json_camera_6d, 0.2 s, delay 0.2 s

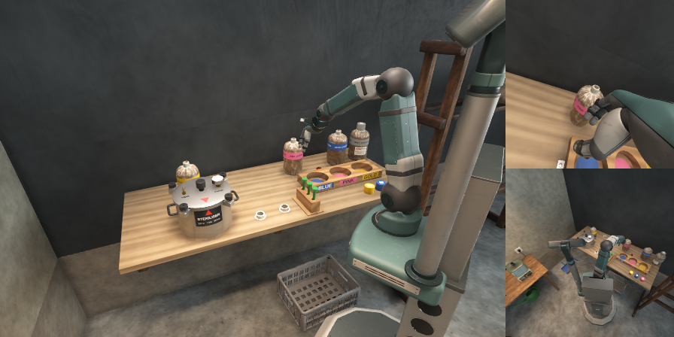R 239 -100 1354, -24 88 41, 0 -42 91, 40, tips 15 19 124, 24 75 125, 6 74 125. Base. Camera 762, -4 -89 -46
{"arm": {"position": [0.239, -0.100, 1.354], "rotation": [-0.971, -0.218, -0.101, -0.001, -0.418, 0.909], "gripper": 0.040, "thumb": [0.015, 0.019, 0.124], "index": [0.024, 0.075, 0.125], "middle": [0.006, 0.074, 0.125]}, "base": [0.000, 0.000, 0.000]}

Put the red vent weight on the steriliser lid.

{"arm": {"position": [0.312, -0.085, 1.429], "rotation": [-0.927, -0.367, 0.082, 0.230, -0.380, 0.896], "gripper": 0.040, "thumb": [0.015, 0.019, 0.124], "index": [0.023, 0.074, 0.125], "middle": [0.006, 0.074, 0.125]}, "base": [0.000, 0.000, 0.000]}
